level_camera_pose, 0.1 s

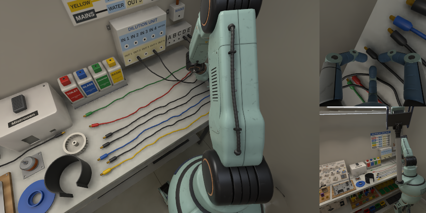R 281 668 613, 51 79 33, -66 61 -43, 27, tips 0 -21 132, 19 11 133, -18 11 133. Base. Head -32 58. Camera 695, 0 85 53, 100 0 0
R570667403551579533434561457027t500500500i500500500m500500500 B500500500 E500500

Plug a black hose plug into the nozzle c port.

R573668406552579532433561459027
